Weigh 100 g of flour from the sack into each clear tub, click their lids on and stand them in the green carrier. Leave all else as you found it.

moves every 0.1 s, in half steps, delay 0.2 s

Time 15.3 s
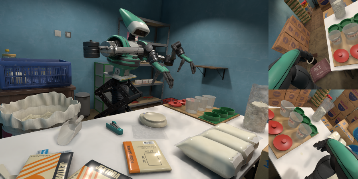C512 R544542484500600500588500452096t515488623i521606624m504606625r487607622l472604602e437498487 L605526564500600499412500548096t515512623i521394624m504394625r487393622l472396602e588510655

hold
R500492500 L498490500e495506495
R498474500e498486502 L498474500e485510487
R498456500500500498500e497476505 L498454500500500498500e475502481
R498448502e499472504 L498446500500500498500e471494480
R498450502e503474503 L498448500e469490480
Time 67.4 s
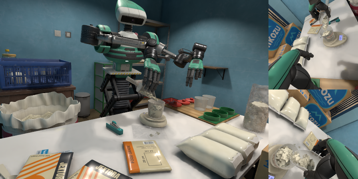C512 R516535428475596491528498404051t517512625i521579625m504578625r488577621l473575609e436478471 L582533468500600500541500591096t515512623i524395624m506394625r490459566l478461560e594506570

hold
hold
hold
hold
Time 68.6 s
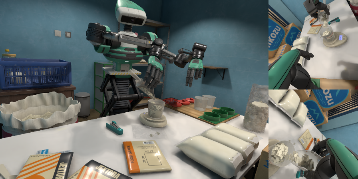C512 R519533429452586485529499404051t517512625i521579625m504578625r488577621l473575609e453476473 L582533468500600500541500591096t515512623i524395624m506394625r490459566l478461560e594506570

R507496505495500515500
R502496502498500509500
hold
hold
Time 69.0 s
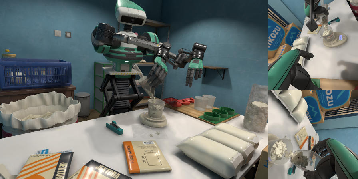C512 R521531430440578481529498404051t517512625i521579625m504578625r488577621l473575609e460476475 L582533468500600500541500591096t515512623i524395624m506394625r490459566l478461560e594506570

hold
hold
hold
hold
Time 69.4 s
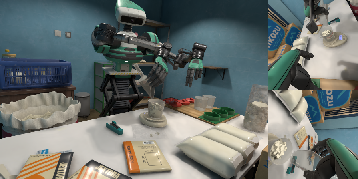C512 R521531430439577480529499404051t517512625i521579625m504578625r488577621l473575609e461476475 L582533468500600500541500591096t515512623i524395624m506394625r490459566l478461560e594506570

hold
hold
hold
hold
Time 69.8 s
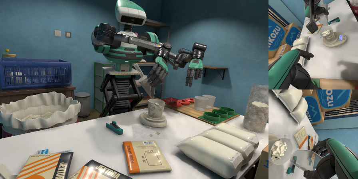C512 R521531430439577480529499404051t517512625i521579625m504578625r488577621l473575609e461476475 L582533468500600500541500591096t515512623i524395624m506394625r490459566l478461560e594506570

hold
R488496501501502496500
R475490499502504489500
R453480500504506481500e429484483
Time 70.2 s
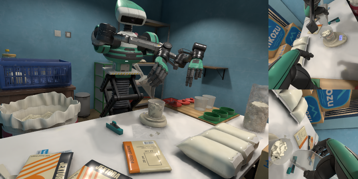C512 R521531430439577481529499404051t517512625i521579625m504578625r488577621l473575609e460476475 L582533468500600500541500591096t515512623i524395624m506394625r490459566l478461560e594506570

R433472500507510474500e402482482 L496500499
R415474502508514472500e393482486 L486500493500498498500
R407480504505518476500e392492494 L472504484500494498500
R399492507503522485500e400500501 L448508466500486500500
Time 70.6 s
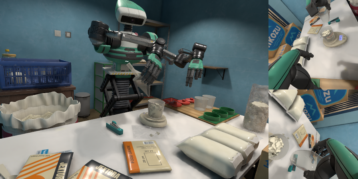C512 R513528430448584485525498403051t517512625i521579625m504578625r488577621l473575609e448474472 L582533468500600500541500591096t515512623i524395624m506394625r490459566l478461560e594506570

R393500509503526493500e409504507 L428512452500480500500
R389508507502528498500e417506512 L412514443500478500500
R387510508502528500500e420504517 L407514438500478498500
R386512510500528500500 L405516439500476498500
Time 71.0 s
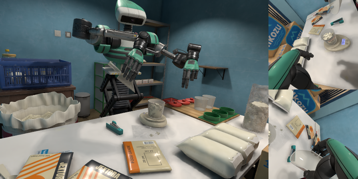C512 R493526431457590494510498401051t517512625i521579625m504578625r488577621l473575609e427473472 L572535462500600500533500595096t515512623i524395624m506394625r490459566l478461560e591507564

R388508512500528500500 L405514439498476498500
R388510512500528502500 L405516439498476498500
R390510509500528500500 L407516438498476498500
R388510510500528500500 L410514442498476500500
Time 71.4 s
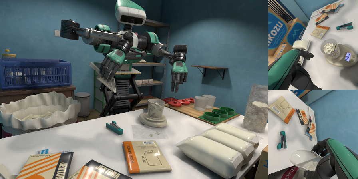C512 R467529433458591503488498401051t517512625i521579625m504578625r488577621l473575609e406475478 L551538448500600501515499599096t515512623i524395624m506394625r490459566l478461560e577508548

R388510510502528500500 L417512446498478500500
R388510512502528500500 L436510459498484498500
R388510512500528500500 L460506474500488498500
R388510512500528500500 L483502487
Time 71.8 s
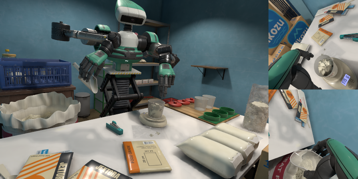C512 R447531435460591510471498404051t517512625i521579625m504578625r488577621l473575609e394477484 L535541437500600501501499600096t515512623i524395624m506394625r490459566l478461560e565507539

R390508509500528500500
R388508512500528500500
R388508512500528500500
R392510511500526500500
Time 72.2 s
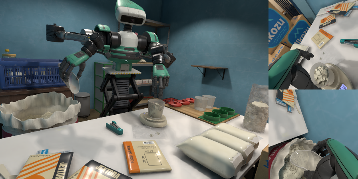C512 R422533438464591519450499413051t517512625i521579625m504578625r488577621l473575609e379478498 L529542433501600501495499600096t515512623i524395624m506394625r490459566l478461560e559505535

R402510509500524500500e471506547
R426506508500518502500e481508535 L500500500
R454502504500512502500e489508523 Le506498501
R478500501
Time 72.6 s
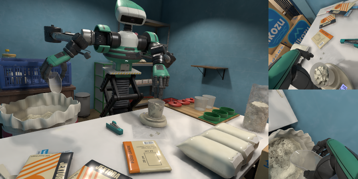C512 R400535440469592525435499424051t517512625i521579625m504578625r488577621l473575609e372479508 L529542433501600500495500600096t515512623i524395624m506394625r490459566l478461560e559506535

hold
hold
hold
hold
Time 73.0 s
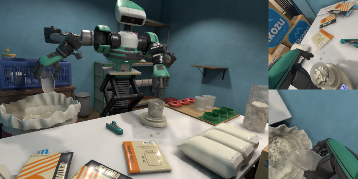C512 R396536440469591526433499426051t517512625i521579625m504578625r488577621l473575609e371480510 L530542433501600500495500600096t515512623i524395624m506394625r490459566l478461560e560505535

hold
R502498502
R504498501
hold
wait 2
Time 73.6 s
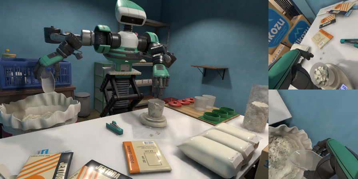C512 R397536440469591526433499426051t517512625i521579625m504578625r488577621l473575609e371480509 L530542433501600500495500600096t515512623i524395624m506394625r490459566l478461560e560505535

R497512507500502500500 L504512499t500496501i500501500
R493530516502504502500 L506526499498500500500t500491502i500503501m501502500l501500499
R488560529505506505500 L509542496t500498501i500501501l501500500
R486582538508508507500 L509548496t500496501i500503501m500501500
R483598547510510508500 L505548497t500493501i500506501m500502500r500500499l500500499
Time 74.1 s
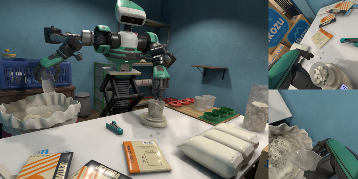C512 R396538441469591527432499427051t517512625i521579625m504578625r488577621l473575609e371480510 L530545433501600500495500600096t515508624i524396625m506394625r490459566l478461559e560506536

R482602549510510510500 L502542500t500499500i500503500m500505500r500500501l500501500
R482604549508510510500 L500530502i500498499m500500499r500500501
R483602547508510509500 L500518502t500499500m500501500r500501500l501500500
R488596539508510507500 Lt500492501i500497499m500502500r500500497l500499498
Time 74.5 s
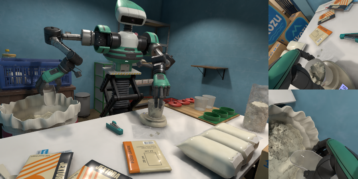C512 R392560452465587536427499432051t517512625i521579625m504578625r488577621l473575609e373481506 L531555432500600500495500600087t515504625i523404627m506399625r490460566l479461559e558510537

R494590528505506503500 L502504500t500490502i500498500m500504501l501500497
R500580510e530512459 L502502500t500491501i500501500m500505501r500500497l500500497
R505572497e536514458 L502502500500500502500i500503501r500500497
R510562488495500497500t502555478i499467491m500481495r500493499l501497500 Li500505501m500503500r500500497l500500498
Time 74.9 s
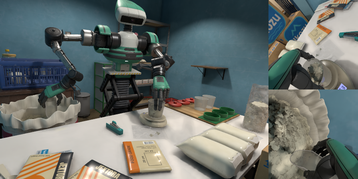C512 R389579459464583541423499436051t517512625i521579625m504578625r488577621l473575609e378485499 L531556432501600500495500600083t515500626i523402627m506401626r490460563l479461557e558510537

R512558489492500493500 L500500500t500496500i500506501m500502500r500500497l501499498
R517540482483500485500 Lm500502500r500500497l501499498
R520524477475500479500 L500498500t500495500i500505500m500502500l500499498
R519514475470500476500 L500486500t500495500m500502500r500499498l500500498
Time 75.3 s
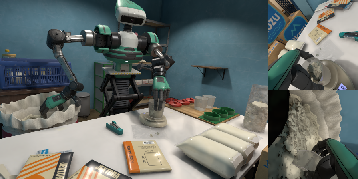C512 R391592457466586538423499436051t517512625i521578625m504578625r487577621l473575609e384488494 L531557432500600500495500600077t515496626i524405627m506405626r490460560l479460554e558510537

R520512477470500474500 L500468500t500494500i500504500m500502500l500499498
R521510475469500472500 L500436500t500494500i499504500m500502500r499499498
R521508475467500472500 L502414502500498500500t500494500i499505500m500503500l500499499
R520504477468500474500 L512408510500494498500t500493500m500504500r500499499
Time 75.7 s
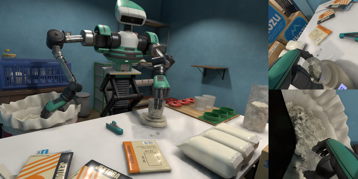C512 R396596452482596520423499436051t517512625i521578626m504578625r487577621l473575609e380487497 L531553432500600500495500600073t515495625i524407627m506406626r490459558l479459552e559508536

R519500482468500474500 L527424521500490500500i500505500r500498499e536476505
R512490487467500472500 L553450538500480500500t500492500m500504499
R505484495467500472500 L575474553500472500500i500505500
R498470502468500474500t504556478l500498500 L590492565500466500500m500504499
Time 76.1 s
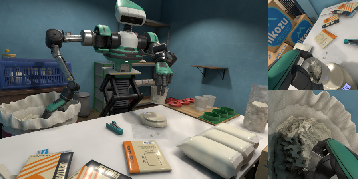C512 R400597447499600501423500437051t517512625i521578626m504578625r487577621l473575609e378486500 L534537434500600499492501600071t515494625i523409626m506407626r490458556l478459551e563504536

R497460507470500476500 L594496568500464500500
R493446508475500479500 L597500569502462500500t500491499i499505500m500505500
R495436505480500482500 L597500569502462502500e555510558
R497432503487500488500e473478567 L597502569502462500500e552506560
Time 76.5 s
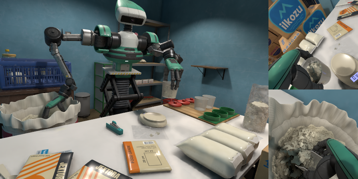C512 R401591446519595477423500436051t518512625i521579626m504577625r487576621l473575609e370481512 L553534448500600499467501594070t515494625i524409626m506408625r490457556l478459551e578508549

R498436502493500495500e480484558 L597502571502462500500e548504561
R500450500 L597500571502462500500
R498468500 L597502569502464500500
R498484500 L591508562502466500500
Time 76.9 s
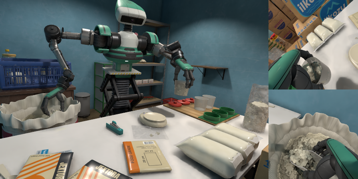C512 R401577446526592469423500436051t518512625i521579626m504577625r487576621l473574609e365477524 L572534463500600499443501582070t515494624i523410626m506408625r490457556l478459551e588510562

L579520555502470500500
L555546539500478500500
R500500500 L532570524500486500500
L512588510e497522523
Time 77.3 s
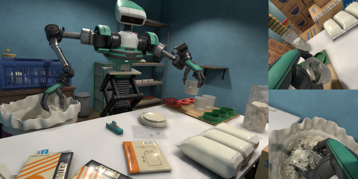C512 R401575446525592470423500436051t518512625i521579626m504577625r487576621l473574609e365476525 L589537475500600499426500567070t515494624i523410626m506408625r490457556l478459551e593511573

L505590503
L500574500
L498548500
L498522500
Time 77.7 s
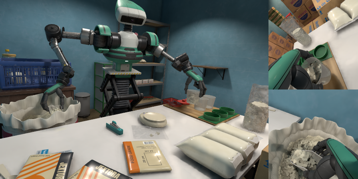C512 R401575446525592470423500436051t518512625i521579626m504577625r487576621l473574609e365476525 L592554477500600500423500564070t515494624i523410626m506408625r490457556l478459551e592516576

hold
hold
hold
hold
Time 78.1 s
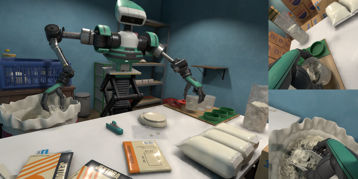C512 R401575446525592470423500436051t518512625i521579626m504577625r487576621l473574609e365476525 L592559477500600500423500564070t515494624i523410626m506408625r490457556l478459551e591517577

hold
L500502502
L500506502
L500514500
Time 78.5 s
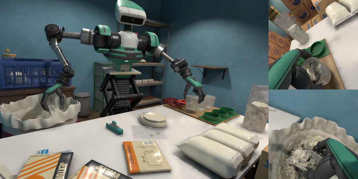C512 R401575446525592470423500436051t518512625i521579626m504577625r487576621l473574609e365476525 L592559477500600500423500564070t515494624i523410626m506408625r490457556l478459551e591517577

L500520500
L500518500
L500512500t501493500i500504500m500503500
L500506500t500498500i500501500m500501500
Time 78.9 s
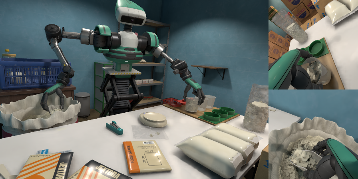C512 R401575446525592470423500436051t518512625i521579626m504577625r487576621l473574609e365476525 L592563477500600500423500564070t515494624i523410626m506408625r490457556l478459551e590518577

Lt500501500i500499500m500499500
Lt500501500i500499500m500499500
Lt500502500i500498500m500498500
Lt500502500i500497500m500497500
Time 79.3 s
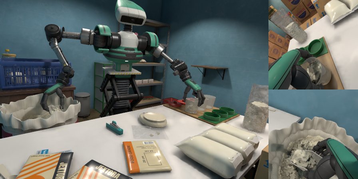C512 R401575446525592470423500436051t518512625i521579626m504577625r487576621l473574609e365476525 L592563477500600500423500564073t515496624i523409626m506407625r490457556l478459551e590519577

Lt500507500i500494500m500495500r500501501l500501501
Lt500511500i500489499m500492500r500501502l501502503
Li500490498m500495500r500502506l500502505
Li500495499r500501504
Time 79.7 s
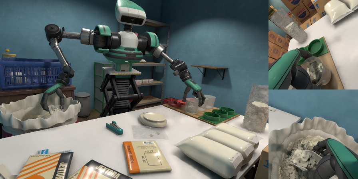C512 R401575446525592470423500436051t518512625i521579626m504577625r487576621l473574609e365476525 L592564477500600500423500564083t515501624i524403626m506403625r490458557l478459552e590519577

Li500501501
Li500504501r500500502l501500502
hold
Lr500500502l501500502
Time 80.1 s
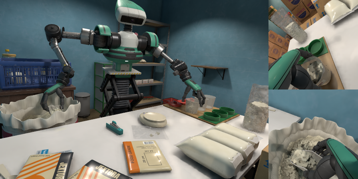C512 R401575446525592470423500436051t518512625i521579626m504577625r487576621l473574609e365476525 L592563477500600500423500564096t515508624i524396625m506399625r490459561l478461556e590519577

L498498500t500503499i500495498m500497500r500500502l500500502
L498488500t500504499i501491497m500495500r500500502
L500474502i501490497r500500502
L502450502l500500501
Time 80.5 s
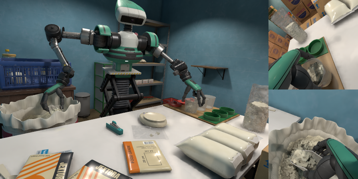C512 R401575446525592470423500436051t518512625i521579626m504577625r487576621l473574609e365476525 L592563477500600500423500564095t515509624i523401626m506397625r490459564l479461559e590519577

L507436505i500497499r500501501
L529444522e523472520
L556464541
L573482556i500501500
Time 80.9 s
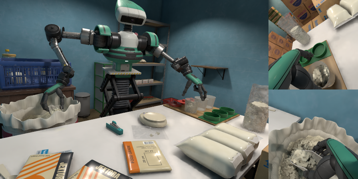C512 R401575446525592470423500436051t518512625i521579626m504577625r487576621l473574609e365476525 L593553478500600499423501564096t515512623i524393624m506394625r490460566l478461560e592516577

L578492559
L563494548500500502500
L540498532
L517500515
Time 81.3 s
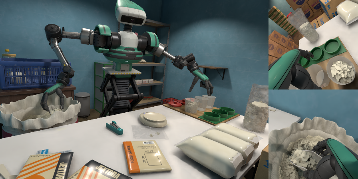C512 R401575446525592470423500436051t518512625i521579626m504577625r487576621l473574609e365476525 L607549489500600499423501564096t515512623i524394624m506394625r490460566l478461560e597511588

hold
hold
hold
L502512500t500499500i500504501
L502526500t500495501i500506502m500503500r500500499l501500499
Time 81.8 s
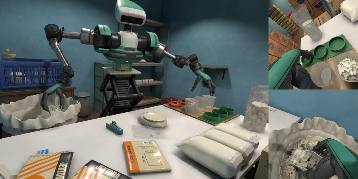C512 R401575446525592470423500436051t518512625i521579626m504577625r487576621l473574609e365476525 L611549492500600500423500564096t515512623i524394624m506394625r490460566l478461560e599509593

L504542499t500499500i500502501m500502500r500499500l501500500
L504548499t500494501i500503500
L502550500502500500500t500491502i500505501m500503501r500500499l500500499
L500540500t500498501i500502500m500505500r500501500l500499500
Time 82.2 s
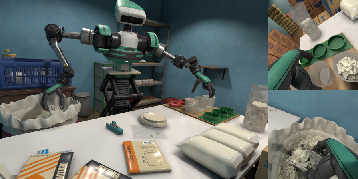C512 R401575446525592470423500436051t518512625i521579626m504577625r487576621l473574609e365476525 L612555491500600500423500564096t515509624i524398625m506396625r490460566l479461559e597512593

L500528500t500497501i500501500m500502500
L500518502t500503499i500499499r500500501l500500501
Lt499500500i499500500m500501500
L500502500t500496501i500502501m500504500r500499499l500500499
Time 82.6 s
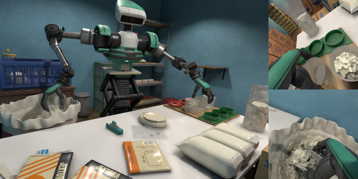C512 R401575446525592470423500436051t518512625i521579626m504577625r487576621l473574609e365476525 L612562491500600501423499564088t515504625i524402626m506400626r490460566l479460559e596513593

Lt500501500i500499500m500501500r499500500l501500500
Lt500497499i500505500m500503500l501500500
Lt500504499i500498500m500508500r500500501
Lm500511500
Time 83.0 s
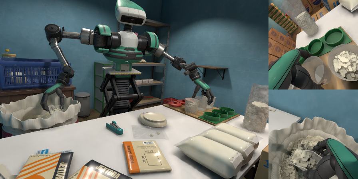C512 R401575446525592470423500436051t518512625i521579626m504577625r487576621l473574609e365476525 L612564491500600501423500564086t515503625i524402626m506402626r490460565l479461559e596514593

Lm500511500l499500500
Lt500494501i500503500m500498500r500500499l500500499
Lt500487502i500506501m500497500r500500497l500500498
Lt500485502i500507501m500499500l501500497
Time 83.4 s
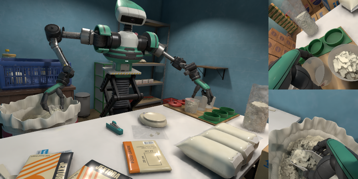C512 R401575446525592470423500436051t518512625i521579626m504577625r487576621l473574609e365476525 L612564491500600501423500564087t515508624i524400626m506411626r490460566l479461560e596514593

Rt502556478l501497500 Lt500492500m500505499r500500497
Lt500494500m500506499r500500497l501499497
Li499505500m500507499r500500497
Lt500494501i499505500m500507500r500500497l500500498
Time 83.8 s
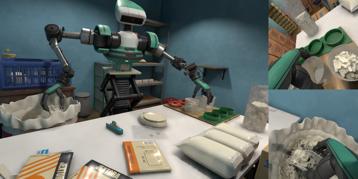C512 R401575446525592470423500436051t518512625i521578626m504577625r487576621l473574609e365476525 L612564491500600501423500564075t515498625i524405626m506409625r490460563l479461557e596514593

Lm500507500r500500497l500500498
Lt500492500i500503500m500507500l500500498
hold
L500492500r500499498l500499498e506492501
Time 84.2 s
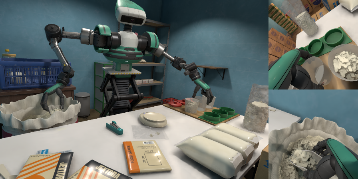C512 R401575446525592470423500436051t518512625i521578626m504577625r487576621l473574609e365476525 L612564491500600501423500564074t515498625i523409626m506410625r490460559l479460553e596514593

L500478500
L500452502
L500424502m500507499r499499499l500499499
L500404498
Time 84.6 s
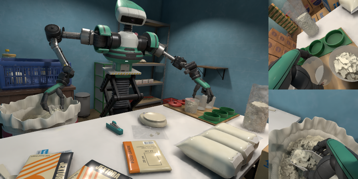C512 R401575446525592470423500436051t518512625i521578626m504577625r487576621l473574609e365476525 L612561491500600501423500564072t515497625i523409626m506410625r491459557l478459551e597513593

L497398497
L486410491500504500500r500498499
L466430477500510500500
L444454459500516500500e494494454
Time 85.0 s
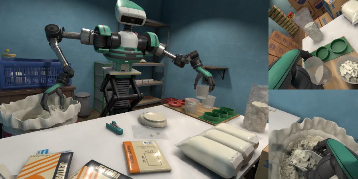C512 R401575446525592470423500436051t518512625i521578626m504577625r487576621l473574609e365476525 L611542491500600500423500564072t515497625i523409626m506411625r490458556l478458551e599508591

L422478443500522500500e487502441
L408494434500528500500e480508435
L403500431500528500500
L403498431500528500500
